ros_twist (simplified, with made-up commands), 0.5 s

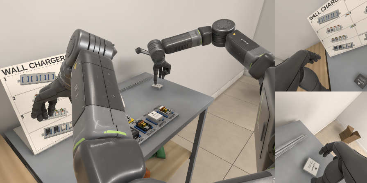R 539 -424 52, 0 0 -100, -6 -100 0, 67, tips 15 6 125, 24 88 126, 7 88 125, -10 40 66, -22 39 60. L 567 238 209, 0 0 -100, -100 0 0, 96, tips 15 12 123, 21 -106 124, 4 -106 125, -13 -107 122, -28 -104 102. Base. Camera 232 551 525, 36 -80 -48, -91 -42 3

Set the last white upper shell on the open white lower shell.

right_twist: {linear: {x: -0.002, y: 0.000, z: -0.052}, angular: {x: 0.00, y: 0.00, z: 0.00}}
right_gripper: {position: 0.059}
right_thumb: {thumb_x: 0.000, thumb_y: 0.010, thumb_z: 0.001}
right_index: {index_x: 0.000, index_y: -0.008, index_z: 0.000}
right_middle: {middle_x: 0.000, middle_y: -0.011, middle_z: 0.000}
right_ring: {ring_x: 0.000, ring_y: 0.000, ring_z: 0.000}
right_little: {little_x: 0.000, little_y: 0.000, little_z: 0.000}
left_twist: {linear: {x: -0.001, y: 0.000, z: 0.000}, angular: {x: 0.00, y: 0.00, z: 0.00}}
left_gripper: {position: 0.096}
left_thumb: {thumb_x: 0.000, thumb_y: 0.000, thumb_z: 0.000}
left_index: {index_x: 0.000, index_y: 0.000, index_z: 0.000}
left_middle: {middle_x: 0.000, middle_y: 0.000, middle_z: 0.000}
left_ring: {ring_x: 0.000, ring_y: 0.000, ring_z: 0.000}
left_little: {little_x: 0.000, little_y: 0.000, little_z: 0.000}
cmd_vel: {linear: {x: 0.000, y: 0.000}, angular: {z: 0.000}}
